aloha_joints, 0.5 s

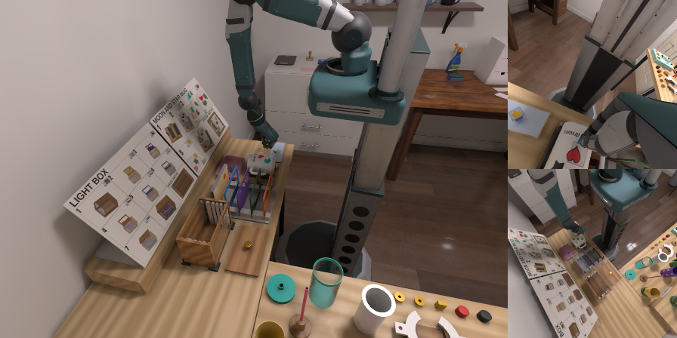R joints -10 62 122 18 -158, 329 19 160, 26 -19 -95, -95 14 -29, 0, tips 15 41 124, 17 51 125, 7 44 63. Torso joints 936. Base. Camera 39 922 849, 28 -71 -65, -94 -33 -5
[-0.170, 1.086, 2.126, 0.306, -2.752, 0.00, 0.015, 0.041, 0.124, 0.017, 0.051, 0.125, 0.007, 0.044, 0.063, 0.936, 0.000, 0.000, 0.000]

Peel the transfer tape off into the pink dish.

[-0.173, 1.092, 2.037, 0.418, -2.749, 0.01, 0.018, 0.053, 0.120, 0.019, 0.039, 0.121, 0.007, 0.045, 0.063, 0.936, 0.000, 0.000, 0.000]
